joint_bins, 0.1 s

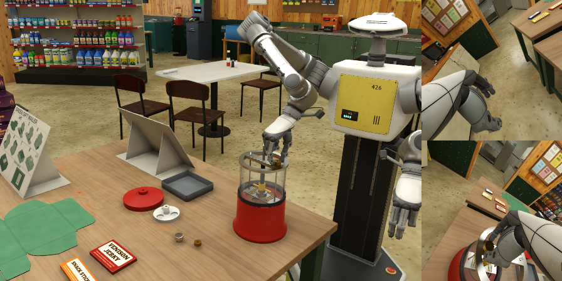R joints 120 48 -113 107 -101 65 -74, 598 -110 292, -1 1 -100, 93 -37 -1, 14, tips 15 29 134, 18 70 135, 7 49 68, -11 46 60. L joints 42 63 -47 130 37 -89 77, 599 273 204, 0 0 -100, -98 -17 0, 56, tips 13 -15 134, 26 -87 135, 7 -87 135, -11 -43 72. Torso joints 681. Base. Camera 1569 411 794, -72 -59 -37, -64 77 0

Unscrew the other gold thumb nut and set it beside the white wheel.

126 118 127 114 145 148 152 42 128 128 128 128 128 128 128 128 128 128 128 128 128 128 128 128 128 128 128 138 128 128 128 128 128 128 128 128 128 128 128 128 128 128 128 128
